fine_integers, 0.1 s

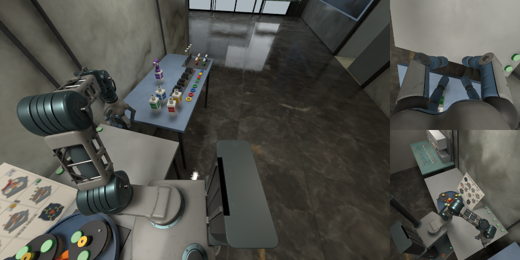R 332 -401 190, 0 0 -100, 72 -69 0, 50, tips 0 -34 157, 35 0 157, 0 35 157, -35 0 157. Base. Head -90 52. Camera -60 88 744, 0 -62 -79, -100 0 0
33213,-40053,19005,-28846,-12355,-16,5003,0,-3446,15733,3484,0,15745,0,3457,15722,-3454,0,15716,0,0,0,-15688,9060

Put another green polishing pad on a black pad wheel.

33914,-39759,20245,-28926,-12165,-17,5368,0,-3646,15733,3684,0,15745,0,3657,15722,-3654,0,15716,0,0,0,-15667,9057
